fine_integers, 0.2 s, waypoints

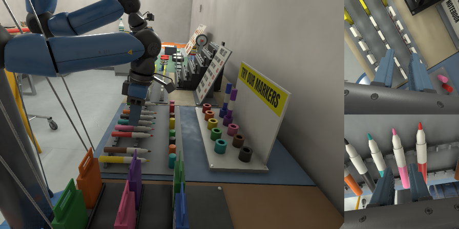R 351 -22 50, -18 -1 -98, 0 -100 1, 27. L 370 302 172, 30 34 -89, 78 -63 2, 27. Base. Camera 453 -544 346, 2 88 -47, 100 0 5
35091,-2249,4980,31224,42,-2811,2725,37022,30233,17222,-25996,-12503,-6373,2685,0,0,0

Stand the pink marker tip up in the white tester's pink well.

34981,-2368,4913,31280,-37,-2652,2725,34719,37973,17323,-24769,-14292,-5728,2685,-8,13,0
